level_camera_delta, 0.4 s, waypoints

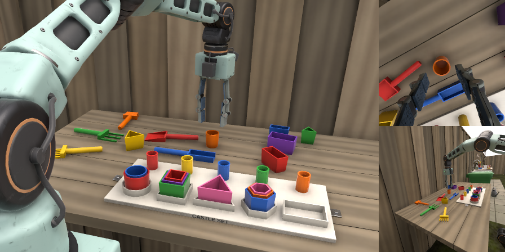R 71 347 893, -1 100 -1, 88 0 -47, 56. Base. Camera 1202, 0 39 92, 100 -1 0

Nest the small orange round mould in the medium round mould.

R501533502501496499500
